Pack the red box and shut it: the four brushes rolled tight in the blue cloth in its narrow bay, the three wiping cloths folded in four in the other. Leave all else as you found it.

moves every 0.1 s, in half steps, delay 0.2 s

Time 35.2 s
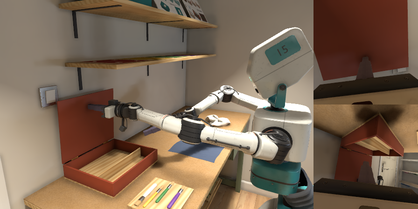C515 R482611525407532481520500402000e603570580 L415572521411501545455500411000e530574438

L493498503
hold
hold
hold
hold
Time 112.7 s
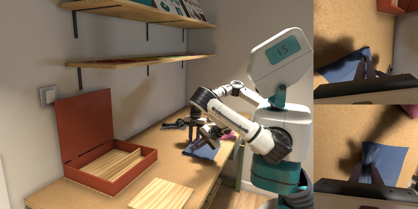C515 R556649570497600495586500450031e625566602 L549644547448569550439429535006e545552467

L500500500500500500510
hold
hold
hold
hold
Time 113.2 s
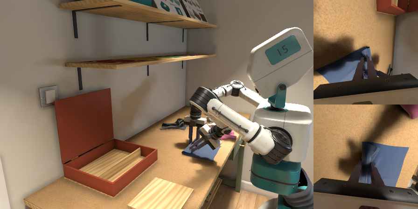C515 R556649570497600495586500450031e625566602 L549644547448569550439429535016e545552467

hold
hold
hold
hold
L508498495498500496500
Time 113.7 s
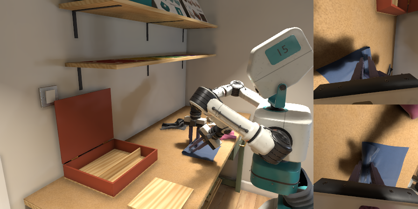C515 R556649570497600495586500450031e625566602 L549644547448569550439429535016e545552467

L515496491496502495505
L523492486495502492500
L526488486493500489512
R500500500502500504500 L514480490488500481500
R500498500505500510500 L500474496487502475507
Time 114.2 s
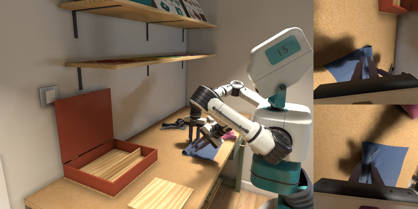C515 R556649570497600495586500450031e625566602 L553642544452573548436433538022e545551465

R498498499508500514500 L494472498487502473500
R497496501510500518500 L493474500487500473504
R498498503512500519500 L492484505487500473500e491508477
R499504502513500520496e522480502 L489496510487500473505e486518491
R502500501512500522500 L490498512487500473500e483528504
